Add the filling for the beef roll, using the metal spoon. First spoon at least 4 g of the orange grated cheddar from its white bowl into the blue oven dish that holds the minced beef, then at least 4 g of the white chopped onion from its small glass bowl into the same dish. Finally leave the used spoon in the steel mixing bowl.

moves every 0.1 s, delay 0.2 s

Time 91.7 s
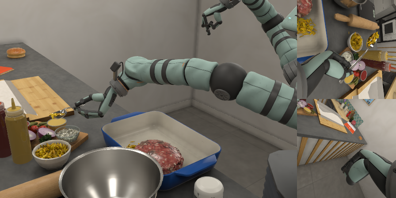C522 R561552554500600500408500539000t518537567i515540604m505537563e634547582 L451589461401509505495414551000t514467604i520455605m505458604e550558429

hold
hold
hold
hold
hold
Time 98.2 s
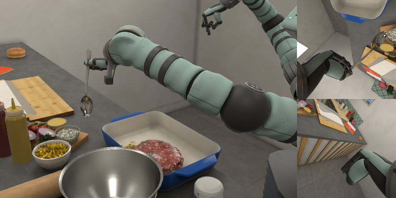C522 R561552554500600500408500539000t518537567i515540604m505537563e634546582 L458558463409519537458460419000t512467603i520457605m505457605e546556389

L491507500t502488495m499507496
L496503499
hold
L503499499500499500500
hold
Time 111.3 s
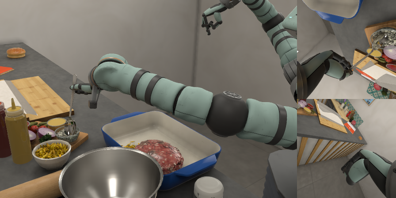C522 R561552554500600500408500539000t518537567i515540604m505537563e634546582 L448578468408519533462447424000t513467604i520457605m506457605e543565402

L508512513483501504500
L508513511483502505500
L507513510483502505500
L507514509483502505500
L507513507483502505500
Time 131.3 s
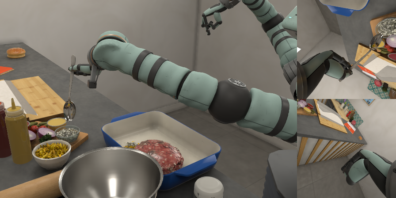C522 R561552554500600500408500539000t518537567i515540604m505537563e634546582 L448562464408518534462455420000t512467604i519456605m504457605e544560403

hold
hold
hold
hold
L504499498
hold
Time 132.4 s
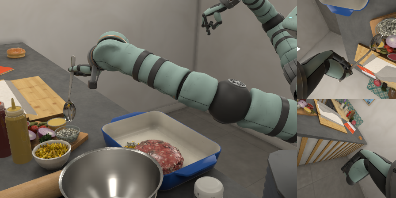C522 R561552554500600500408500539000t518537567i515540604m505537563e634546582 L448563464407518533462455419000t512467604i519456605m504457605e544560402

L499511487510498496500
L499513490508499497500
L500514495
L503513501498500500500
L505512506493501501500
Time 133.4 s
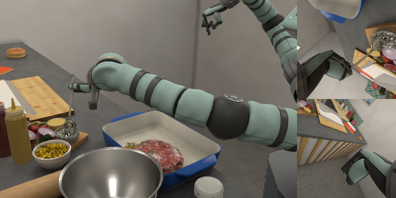C522 R561552554500600500408500539000t518537567i515540604m505537563e634546582 L447576464408521532462456419000t512467604i519456605m504457605e542566398

L507511514483502504500
L507511513483502505500
L507512511483501505500
L507513509484501505500
L508514508484502505500
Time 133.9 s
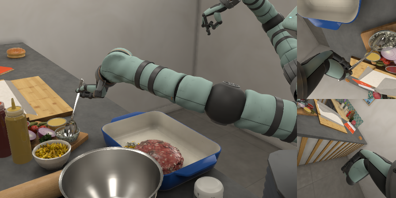C522 R561552554500600500408500539000t518537567i515540604m505537563e634546582 L450583473407523528464427442000t512467604i519456605m504457605e544562410

L508513507484502505500
L507513506484502505500
L506512505483502505500
L506511504483501505500
L507510504484501505500
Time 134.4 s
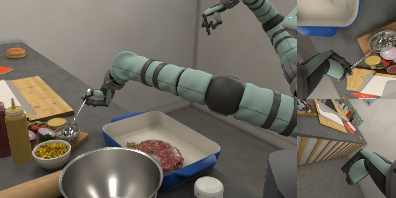C522 R561552554500600500408500539000t518537567i515540604m505537563e634546582 L453592478406522525471409470000t512467604i519456605m504457605e546561418

L507508504484501506500t501488495i499507496m500507496
L506507503484501506500
L506507502484501506500
L506505502484501506500
L507503502484500506500
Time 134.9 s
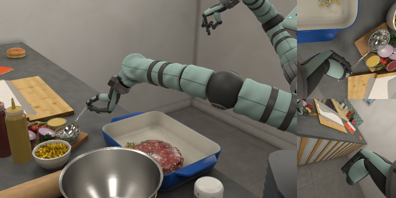C522 R561552554500600500408500539000t518537567i515540604m505537563e634546582 L455597481404519521481402500000t512467603i519456605m505457605e548562427

L507501502485500507500
L507501501485501507500
L507499501485501506500
L507496500487501505500
L508493500489501505500
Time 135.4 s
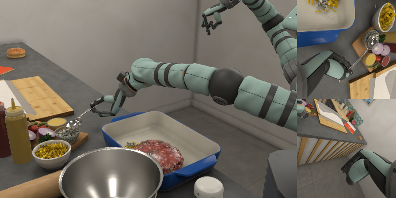C522 R561552554500600500408500539000t518537567i515540604m505537563e634546582 L458599483402513518493405530000t513467603i520455605m505458605e552563435

L509491500491500504500
L509489499492500503500
L508489499492501503500e502499503
L506491499494501503500e500501501
L504493499496500502500e501504502
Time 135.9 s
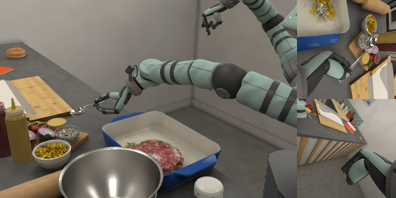C522 R561552554500600500408500539000t518537567i515540604m505537563e634546582 L461595484402509517501412548000t513467603i520455605m505458605e554559438

hold
hold
hold
L502498498
hold
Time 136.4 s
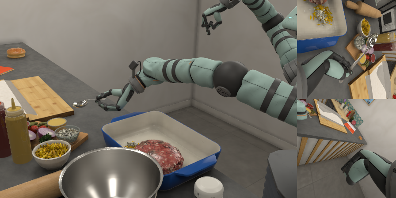C522 R561552554500600500408500539000t518537567i515540604m505537563e634546582 L462594484402507517503415553000t513467603i520455605m505458605e554559438

hold
hold
hold
L506498497500501500500
L512497496
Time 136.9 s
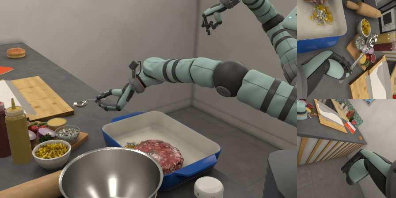C522 R561552554500600500408500539000t518537567i515540604m505537563e634546582 L462593484402507517503415553000t513467603i520455605m505458605e554559438

L521497493500502500500
L528496491501503500500
L533495490501503499500
L536495490501503499500
L537495490501503499500
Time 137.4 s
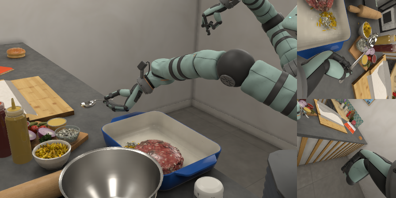C522 R561552554500600500408500539000t518537567i515540604m505537563e634546582 L472593482402507521505415552000t513467603i520455605m505458605e556545429

L536495490501503499500
L536495490501503499500
L536495490500502499500
L536495490501502499500
L534495492502503499500
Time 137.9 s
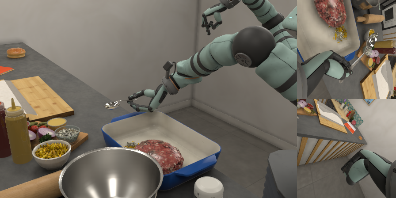C522 R561552554500600500408500539000t518537567i515540604m505537563e634546582 L492591477404508527507413550000t513467603i520455605m505458605e562532420

L529495494504502497500
L522495497507502495500
L513495500511501493500
L506494502513500491500
L503494503514501491500
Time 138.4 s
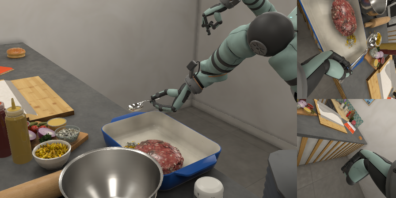C522 R561552554500600500408500539000t518537567i515540604m505537563e634546582 L507589474406510532504409541000t513467603i520455605m505458605e564527411

L502495501515501491500e492507479
L502495499516500491500
L501494498515500491500
L500493497515501490500
L499493496515501490500
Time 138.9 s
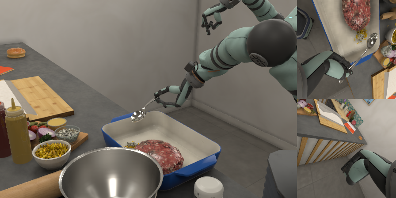C522 R561552554500600500408500539000t518537567i515540604m505537563e634546582 L509587476408517536488402514000t513467603i520455605m505458605e560530398

L498492494515501491500
L497490493516501492500
L497489492516500491500
L496490491515500491500
L495491489515500491500
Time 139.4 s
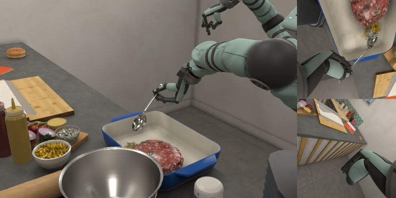C522 R561552554500600500408500539000t518537567i515540604m505537563e634546582 L507583474412521543470406485000t513467603i520455605m505458605e557537383

L494492488515501491500
L493491487515501491500e500515478
L493490486516500491500
L493489485516500491500
L492489484515500491500
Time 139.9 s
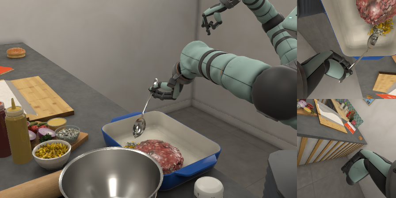C522 R561552554500600500408500539000t518537567i515540604m505537563e634546582 L504579468417523550454421460000t513467603i520455605m505458605e557546370

L491489482515500491500
L490490482515500491500
L490491482515500491500
L490492481516500492500
L490493481516500492500
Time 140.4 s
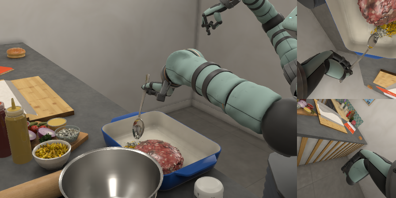C522 R561552553500600500408500539000t518537567i515540604m505537563e634546582 L498574459420522556442445440000t513467603i520455605m505458605e558556359

L491493483514501492500
L494488487510500494500
L498481493506500497500
L502473500501500500500
L505467506497499502500
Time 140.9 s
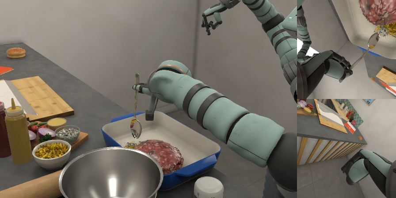C522 R561552553500600500408500539000t518537567i515540604m505537563e634546582 L493569450423519561436470429000t513467603i520456605m505458605e559564354

L505468507494496503500
L504472505493492503500
L503478504493488503500
L502483502493485503500
L501485501492484503500
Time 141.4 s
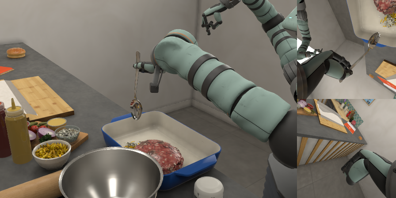C522 R561552554500600500408500539000t518537567i515540604m505537563e634546582 L495555453419520555441463428000t513467603i520456605m505458605e560554358

L500486500492485503500e508473513
L499488496492486503500
L498491490492488502500
L497496481491492502500
L496500472490496502500
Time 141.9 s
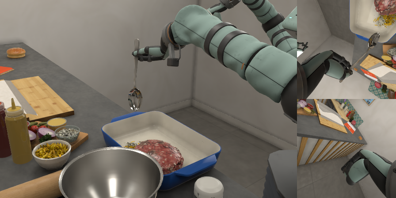C522 R561552554500600500408500539000t518537567i515540604m505537563e634546582 L493547451406521525467448421000t513467603i520456605m505458605e565539364

L496503467490499501500
L496504465490500501500
L496505464490500502500t499488496i499507498
L496505465490500501500
L496505467490499501500
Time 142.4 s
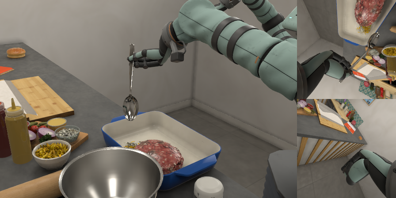C522 R561552553500600500408500539000t518537567i515540604m505537563e634546582 L491549435404522516473433431000t513467603i520456605m505458605e570540357

L497505470491499501500
L498503478493500501500
L499501487496500500500
L500500494
hold
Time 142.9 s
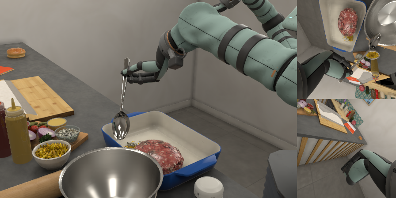C522 R561552553500600500408500539000t518537567i515540604m505537563e634546582 L488552419403522513474423442000t512467604i520456605m505458605e573542352

hold
hold
hold
L501498500
L500498501
hold
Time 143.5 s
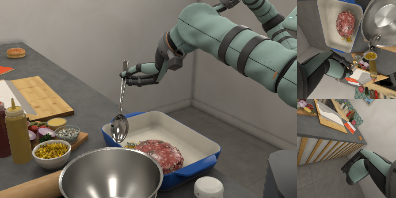C522 R561552553500600500408500539000t518537567i515540604m505537563e634546582 L488552419403523512474423442000t512467604i520456605m505458605e573542352

hold
hold
L502503498499500501500
L502509496498500501500
L501518494498500501500t500487495i498507497m500505497e502504495
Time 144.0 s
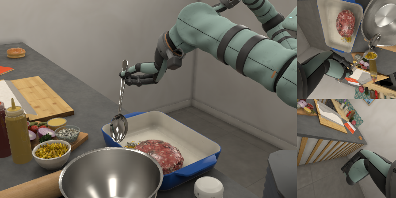C522 R561552553500600500408500539000t518537567i515540604m505537563e634546582 L488552419403523512474422442000t512467604i520456605m505458605e573542352

L501527492498500501500e503506493
L501531491497500501500
L501532491496500501500
L501529491497501501500
L502527493498501501500
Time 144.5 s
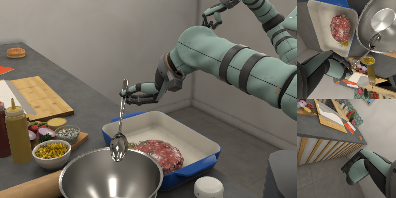C522 R561552553500600500408500539000t518537567i515540604m505537563e634546582 L488566415403521511476419446000t513467604i520456605m505458605e575546348

L502523495498500500500
L501519497
L501516498499500500500
L501515499
L501515499
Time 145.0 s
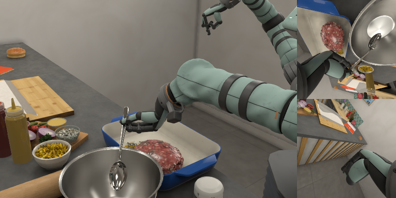C522 R561552553500600500408500539000t518537567i515540604m505537563e634546582 L488580412403521511476417449000t513467604i520456605m506458605e575550345

L501514498499500500500
L501509498
L501506499
hold
hold
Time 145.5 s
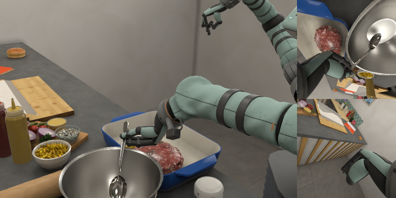C522 R561552553500600500408500539000t518537567i515540604m505537563e634546582 L488588412403521511477417450000t513467604i520456605m506457605e574552345

hold
Lt500493498i499504499m500503499
Lt501500500i500501500m500501500
Lt500501500i500499500m500499500
Lt499501500i500499500m500498500
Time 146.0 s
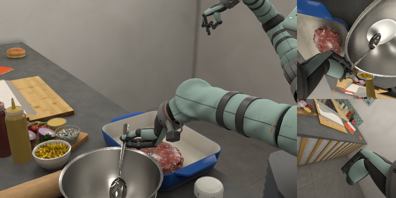C522 R561552553500600500408500539000t518537567i515540604m505537563e634546582 L488588412403521511476417450000t513468604i520455606m506457605e574552345

Lt499502500i500498500m500497500
Lt499502500i500497500m500497500
Lt500509500i500490500m500489500
Lt500514500i499488500m500485500
Lt500511500i500488499m500487500
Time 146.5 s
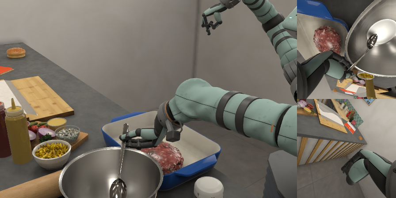C522 R561552553500600500408500539000t518537567i515540604m505537563e634546582 L488588412403521511476416450006t513471604i520452606m506454605e574552345

Lt500506500
Li500497500
hold
hold
hold
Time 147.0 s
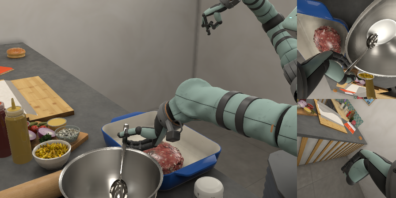C522 R561552553500600500408500539000t518537567i515540604m505537563e634546582 L488588412403521511476416450032t513483605i520439606m506439605e574552345

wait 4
L502499500
L503498500
L506497499
L511496498
L516495498
L520493498
L522487497
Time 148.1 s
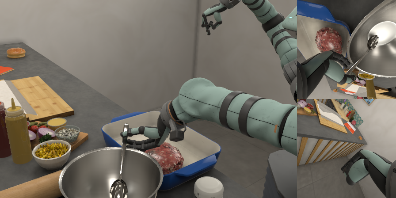C522 R561552553500600500408500539000t518537567i515540604m505537563e634546582 L491587411403521511476417450032t513483605i520439606m506439605e577552343

L522479497
L523471498
L523464498e513493496
L522462497
L521462498
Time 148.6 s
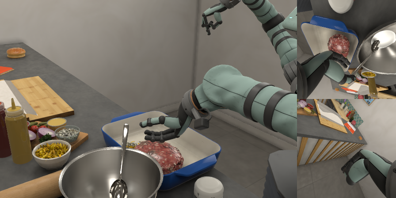C522 R561552553500600500408500539000t518537567i515540604m505537563e634546582 L503577410403521511477416450032t513483605i520439606m506439605e585551338

L518468498
L512477498
L507486499
hold
hold
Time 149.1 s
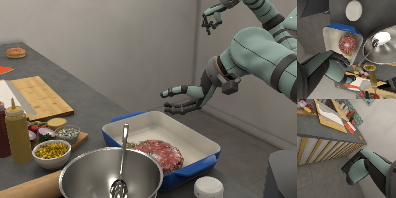C522 R561552553500600500408500539000t518537567i515540604m505537563e634546582 L512561409403521511476417450032t513483605i520439606m506439605e588550338

hold
hold
hold
hold
hold
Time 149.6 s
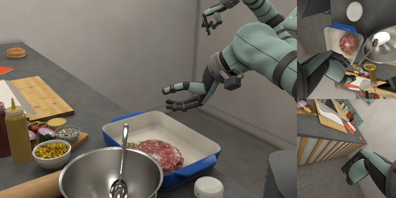C522 R561552553500600500408500539000t518537567i515540604m505537563e634546582 L512561409403521511476416450032t513483605i520439606m506439605e588550338

hold
hold
hold
hold
hold
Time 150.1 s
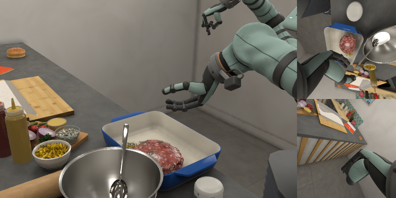C522 R561552553500600500408500539000t518537567i515540604m505537563e634546582 L512561409403521511476416450032t513483605i520439606m506439605e588550338

done
